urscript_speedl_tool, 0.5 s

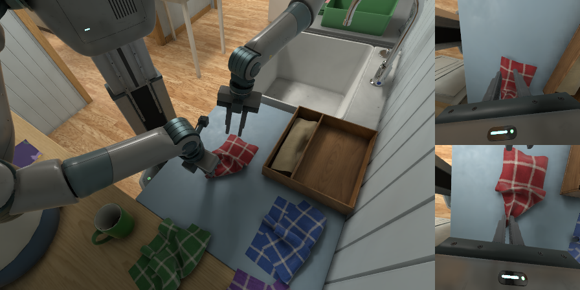R -97 636 355, 11 98 18, 83 1 -56, 9. L -5 599 494, -16 99 -6, 96 14 -24, 33. Base. Camera 669, -9 81 59, 99 11 0

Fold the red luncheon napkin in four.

speedl(in_tool([0.000, 0.000, 0.000, 0.00, 0.00, 0.00]), a=5) # right
rq_move(242) # right
speedl(in_tool([0.014, -0.016, 0.021, -0.20, 0.19, 0.56]), a=5) # left
rq_move(195) # left
set_base([0.000, 0.000, 0.000])
